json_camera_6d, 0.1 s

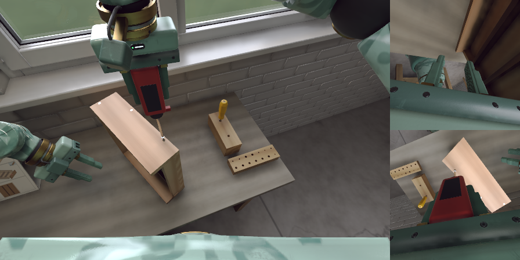R -82 -68 339, 0 58 82, -97 21 -15, 42. L -308 125 541, 57 49 66, 64 -77 2, 38. Base. Head 0 55. Camera 702, 0 -57 -82
{"right": {"position": [-0.082, -0.068, 0.339], "rotation": [0.256, 0.790, -0.557, -0.967, 0.209, -0.148], "gripper": 0.042}, "left": {"position": [-0.308, 0.125, 0.541], "rotation": [-0.517, -0.404, 0.754, 0.636, -0.771, 0.024], "gripper": 0.038}, "base": [0.000, 0.000, 0.000], "head": [0.000, 0.960]}

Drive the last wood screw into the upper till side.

{"right": {"position": [-0.082, -0.065, 0.344], "rotation": [0.254, 0.790, -0.558, -0.967, 0.208, -0.147], "gripper": 0.032}, "left": {"position": [-0.308, 0.125, 0.541], "rotation": [-0.517, -0.404, 0.754, 0.636, -0.771, 0.024], "gripper": 0.038}, "base": [0.000, 0.000, 0.000], "head": [-0.002, 0.960]}
